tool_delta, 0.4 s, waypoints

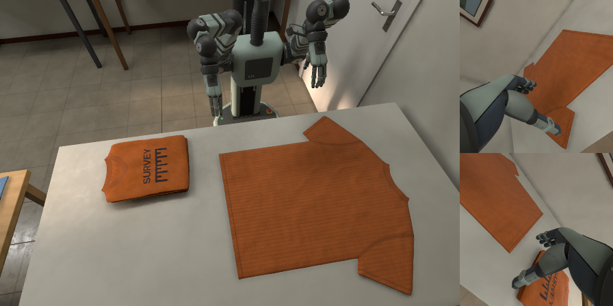R -57 691 663, 0 100 0, 17 0 -98, 81, tips 13 -10 103, 18 89 104, 3 90 105, -11 90 102. L 281 613 719, 0 100 0, -17 0 98, 81, tips 13 10 103, 18 -89 104, 3 -89 105, -11 -90 102. Base. Camera 1701, -1 84 54, 100 2 0

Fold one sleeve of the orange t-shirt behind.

R500499500500500500500 L512469504484549507500 B500500500
